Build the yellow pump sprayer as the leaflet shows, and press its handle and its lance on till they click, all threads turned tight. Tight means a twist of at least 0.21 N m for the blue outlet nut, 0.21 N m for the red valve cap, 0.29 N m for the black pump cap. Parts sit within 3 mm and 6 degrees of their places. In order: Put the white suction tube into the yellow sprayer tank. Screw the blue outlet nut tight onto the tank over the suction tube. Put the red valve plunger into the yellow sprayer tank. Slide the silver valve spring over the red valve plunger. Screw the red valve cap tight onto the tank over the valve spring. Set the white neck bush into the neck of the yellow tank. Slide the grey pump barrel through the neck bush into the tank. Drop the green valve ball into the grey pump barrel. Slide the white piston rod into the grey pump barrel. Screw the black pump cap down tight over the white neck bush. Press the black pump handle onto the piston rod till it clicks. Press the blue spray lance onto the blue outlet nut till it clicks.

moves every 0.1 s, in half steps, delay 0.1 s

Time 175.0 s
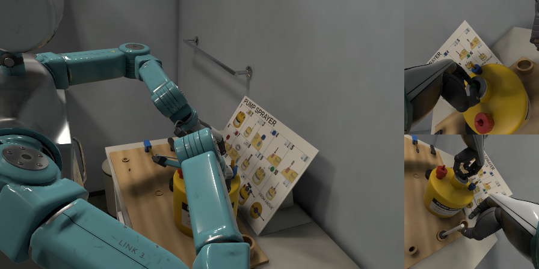C527 R514620398500600500554500584016t515525624i516568625m506543574e509589307 L510621442500600500408500461003t517467607i518441609m506457567e453567497

Lt500503500i499497500
Lt500503500i499495500m500500502
Lt500501500m500500504
Li500498499m500500505
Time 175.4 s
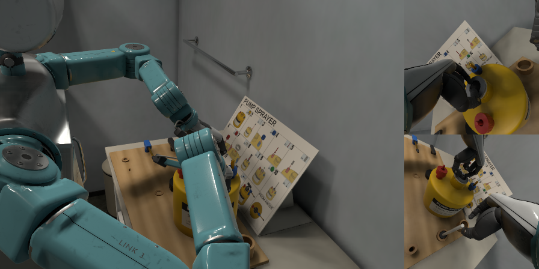C527 R514620398500600500554500584016t515525624i516568625m506543574e509589307 L510621442500600500408500461008t517471607i518438608m506457567e453567497

Lm500500505
hold
hold
hold
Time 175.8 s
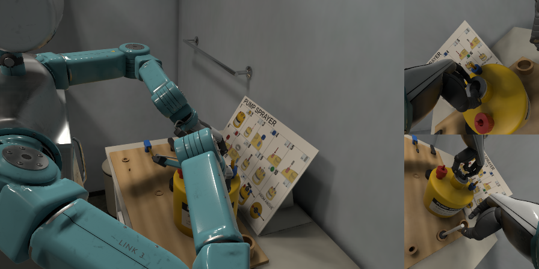C527 R514620398500600500554500584016t515525624i516568625m506543574e509589307 L510621442500600500408500461009t517471607i518436608m506457573e453567497

hold
R500512500 L500476500m500500501
R498524501501502502500 L500454500
R500528500 L500450500
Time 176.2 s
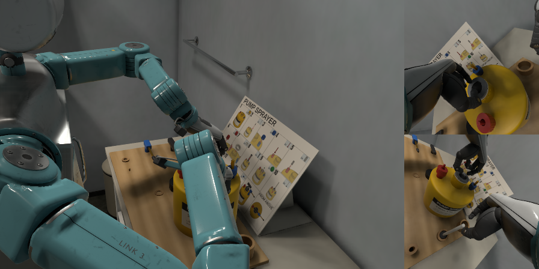C527 R514622398500600500554500584016t515525624i516568625m506543574e508591307 L510616442500600500408500461009t517471607i518436608m506457574e453564497

R500528500500500500500 L500460500
R500526500 L500476500
R500520500
R500512500
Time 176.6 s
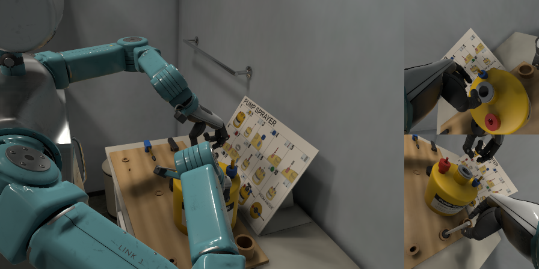C527 R514628398500600500554500584016t515525624i516568625m506543574e507593306 L510611442500600500408500461009t517471607i518436608m506457574e452562497

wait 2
Rt500503500i500499500
Rt500505500i500496500
Rt500505500
Rt500505500i500496500
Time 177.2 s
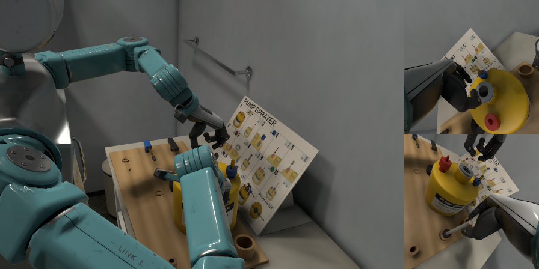C527 R514628398500600500554500584012t515528624i516567625m506543574e507593306 L510611442500600500408500461009t517471607i518436608m506457574e453562497

Rt500504500i500496500
Rt500504500i500496500
Rt500504500i500496500
Rt500504500i500496500
